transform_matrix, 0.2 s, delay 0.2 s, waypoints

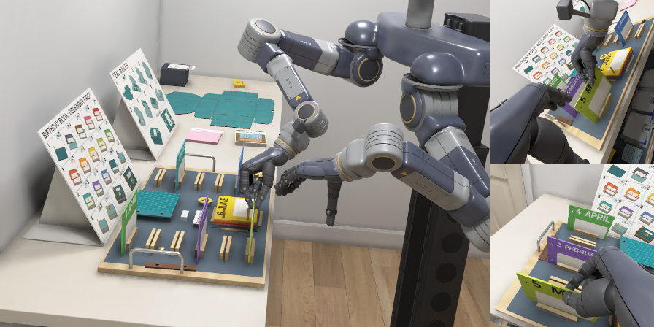R 441 155 134, 12 45 -88, 96 -29 -1, 0, tips 15 42 124, 16 54 125, 6 44 72, -10 40 63, -21 39 58. L 374 328 205, 14 -22 -97, -54 80 -26, 96, tips 15 12 123, 21 -106 124, 4 -106 125, -13 -107 122, -28 -104 102. Base. Camera 835 1600 763, -23 -91 -34, -97 22 7
right matrix: 0.260 0.958 0.123 0.441 0.844 -0.287 0.453 0.155 0.470 -0.014 -0.883 0.134; gripper: 0.000; thumb: 0.015 0.042 0.124; index: 0.016 0.054 0.125; middle: 0.006 0.044 0.072; ring: -0.010 0.040 0.063; little: -0.021 0.039 0.058
left matrix: -0.832 -0.537 0.140 0.374 -0.555 0.803 -0.216 0.328 0.004 -0.257 -0.966 0.205; gripper: 0.096; thumb: 0.015 0.012 0.123; index: 0.021 -0.106 0.124; middle: 0.004 -0.106 0.125; ring: -0.013 -0.107 0.122; little: -0.028 -0.104 0.102
base: 0.000 0.000 0.000

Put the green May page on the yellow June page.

right matrix: 0.356 0.930 -0.093 0.437 0.821 -0.264 0.506 0.136 0.446 -0.257 -0.857 0.154; thumb: 0.018 0.068 0.111; index: 0.021 0.029 0.112; middle: 0.006 0.044 0.067; ring: -0.010 0.040 0.059; little: -0.020 0.040 0.055
left matrix: -0.832 -0.537 0.140 0.374 -0.555 0.804 -0.215 0.328 0.003 -0.256 -0.967 0.206
base: 0.000 0.000 0.001
